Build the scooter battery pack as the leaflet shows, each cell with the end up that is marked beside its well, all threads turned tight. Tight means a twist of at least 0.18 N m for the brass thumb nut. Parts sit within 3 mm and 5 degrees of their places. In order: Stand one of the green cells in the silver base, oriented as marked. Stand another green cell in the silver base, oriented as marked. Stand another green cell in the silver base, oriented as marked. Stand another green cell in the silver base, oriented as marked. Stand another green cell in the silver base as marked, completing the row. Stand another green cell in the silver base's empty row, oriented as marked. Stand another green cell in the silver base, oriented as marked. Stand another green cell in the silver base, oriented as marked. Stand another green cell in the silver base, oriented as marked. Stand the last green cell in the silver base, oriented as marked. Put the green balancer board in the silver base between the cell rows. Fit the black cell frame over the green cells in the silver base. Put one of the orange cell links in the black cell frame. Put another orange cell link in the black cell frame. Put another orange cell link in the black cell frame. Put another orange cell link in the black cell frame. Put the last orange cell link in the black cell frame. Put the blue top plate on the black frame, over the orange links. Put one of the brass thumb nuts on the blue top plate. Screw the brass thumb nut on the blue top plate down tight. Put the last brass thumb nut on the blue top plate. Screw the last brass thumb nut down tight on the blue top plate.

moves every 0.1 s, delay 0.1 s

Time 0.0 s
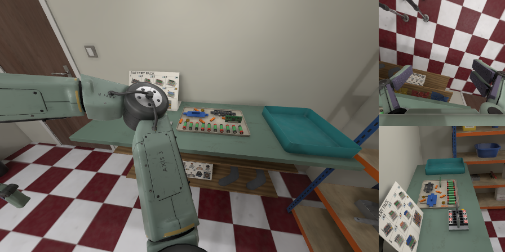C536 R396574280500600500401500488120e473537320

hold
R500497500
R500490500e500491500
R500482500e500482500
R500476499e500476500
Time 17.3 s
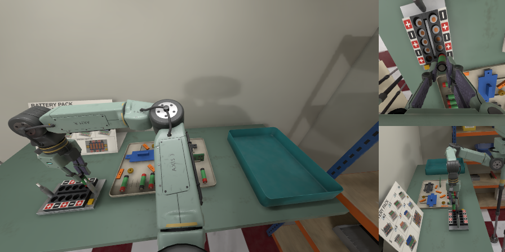C536 R394611324500600500511500599020e484552329

hold
hold
hold
R501501500
R501503500
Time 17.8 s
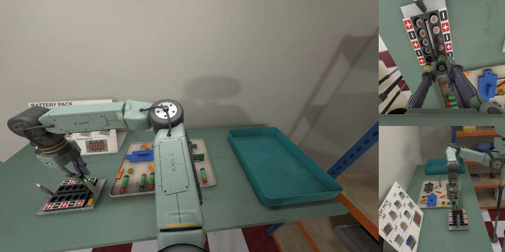C536 R394611324500600500511500599020e484552329

R500505500
R500506500
R500506499
R500505500
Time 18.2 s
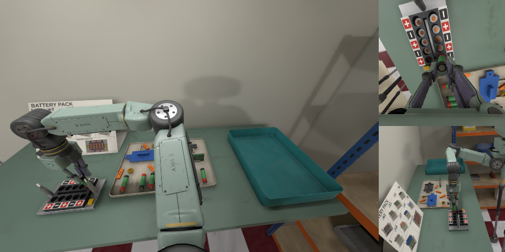C536 R394613324500600500511500599020e484553330

R500505500
R500505500
R500506500
R500506500
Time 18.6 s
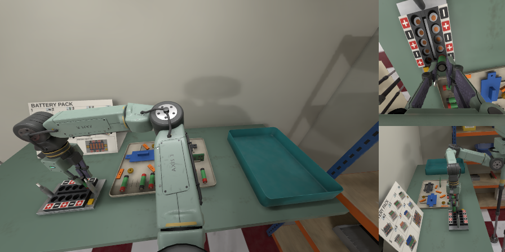C536 R394616324500600500510500599020e484554330

R500506500
hold
hold
R500501500500500500510
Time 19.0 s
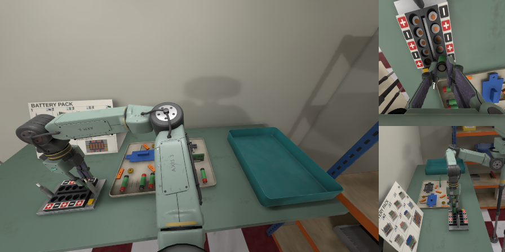C536 R394618324500600500510500599020e484555330

R500501500500500500508
hold
hold
R500499500
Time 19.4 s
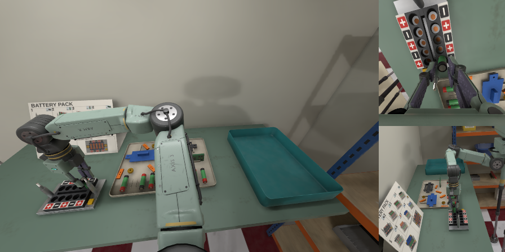C536 R394618324500600500510500599028e484555330

R500491500
R500480500
R502466500500497499500
R505454500500493498500
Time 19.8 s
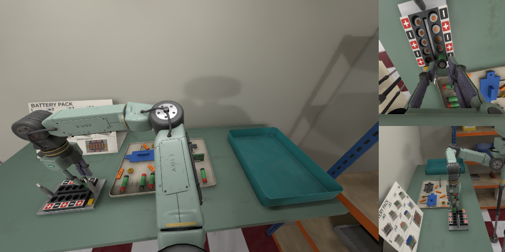C536 R394612324500600500510500599028e484553330

R512460500500483496500
R520475501501471493500
R525493502502463490500
R526507502503461490500
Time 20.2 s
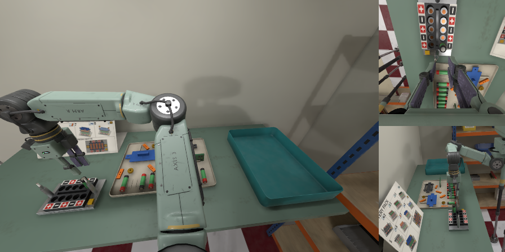C536 R400598324507600502479499598028e485547328

R526514501504462490500
R527516501506461491500
R526516502507461492500
R525516502507460493500
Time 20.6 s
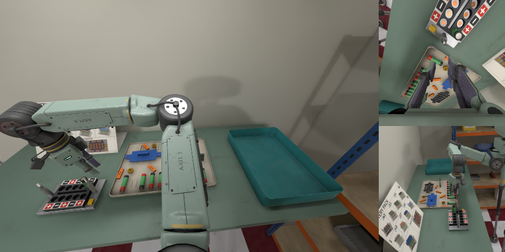C536 R411604324515597517430499571028e490548329

R525516502508461494500
R525515502509462496500
R524515502509462497500
R523516502509463498500
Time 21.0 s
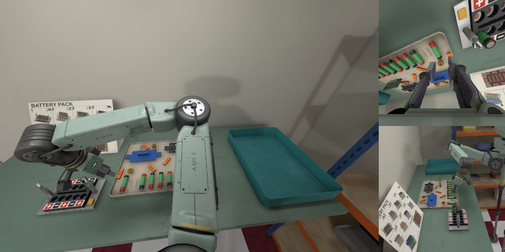C536 R422610325507593536403499522028e502549329

R517518501507473499500
R509521500503486500500
R502516500
R500508500500499500500
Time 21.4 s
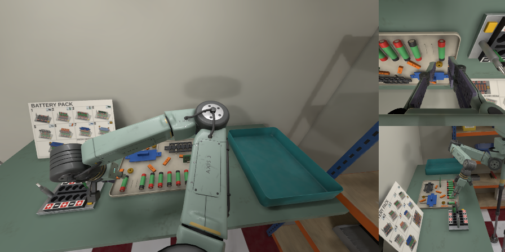C536 R428618326495590543401500489028e515553329

hold
hold
R501510500
R501521500
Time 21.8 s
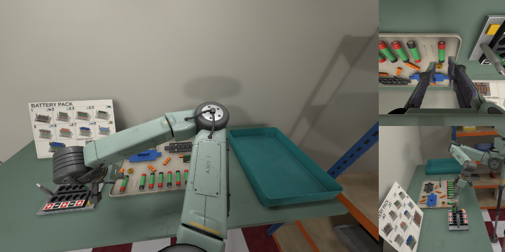C536 R428619326495590544401500489028e515554329

R500527500
R500525500e496515505
R500521500
R500514500
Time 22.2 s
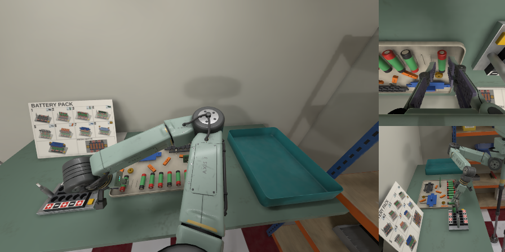C536 R428630326495590544401500489028e514559331

R500507500
hold
hold
hold
R500500500500500500472
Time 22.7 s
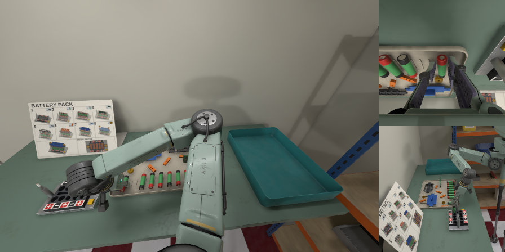C536 R428633326495590544401500489028e513561332

hold
hold
hold
hold
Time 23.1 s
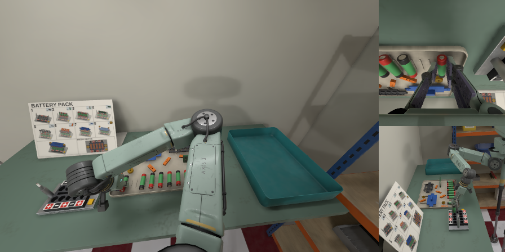C536 R428633326495590544401500489020e513561332

hold
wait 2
R500493500
R500482500
R500468499497500500500
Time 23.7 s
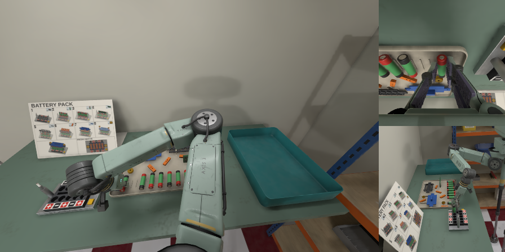C536 R428632326495590544401500489020e514560332

R499455496492500499500
R499456493486500498500
R498471489479501497500
R497488486474500497500e499519506
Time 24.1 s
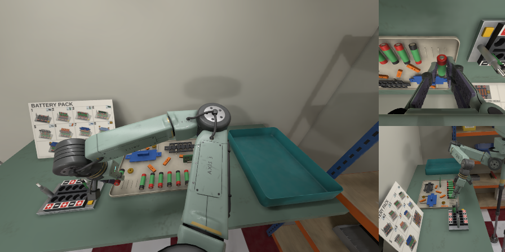C536 R428616324496594534401500489020e517555329

R496500485472500497500
R497507485472500497500
R497510486472500497500
R497510486473500497500
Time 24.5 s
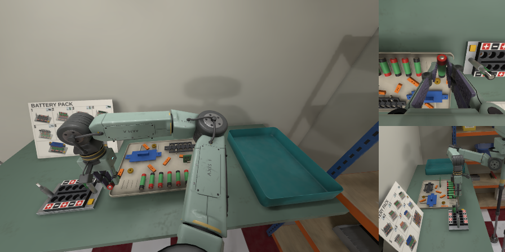C536 R426614318500600495401500489020e515564332

R497510486473500497500
R497510485472500497500
R497510485472500497500
R497509486473500497500
